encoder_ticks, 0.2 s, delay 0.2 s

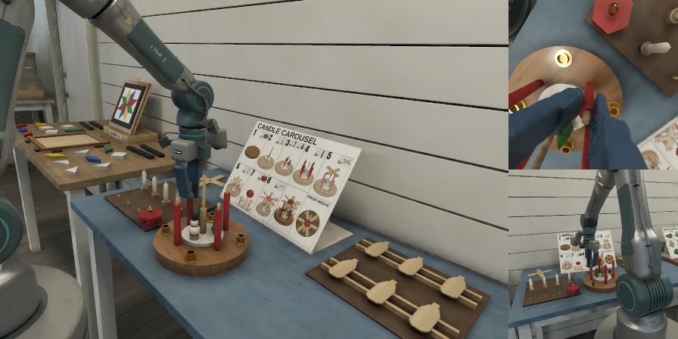R joints 12 10 119 0 50 70, 452 -93 122, 1 0 -100, 99 13 1, 14. Torso joints 59. Base. Camera -133 -573 442, 84 44 -31, 48 -87 7
2190,2167,3397,2049,2622,2847,14,59,0,0,2048

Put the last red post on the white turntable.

2191,2174,3397,2050,2618,2846,30,59,0,0,2048
